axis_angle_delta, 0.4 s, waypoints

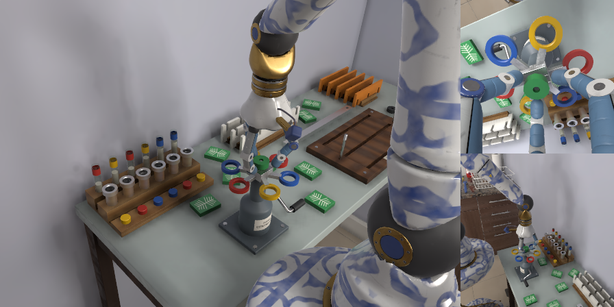R 376 -102 185, 0 -1 -100, 77 64 0, 41, tips 0 -28 146, 25 14 147, -25 14 146. Base. Camera -12 408 653, 55 -60 -58, -71 -70 5

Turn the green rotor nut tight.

position: 0.0 0.0 0.0; rotation: 0.00 0.00 1.00 55.5; gripper: 4.1; thumb: 0.0 0.0 0.0; index: 0.0 -0.1 0.0; middle: 0.0 0.0 0.0
base: 0.0 0.0 0.0
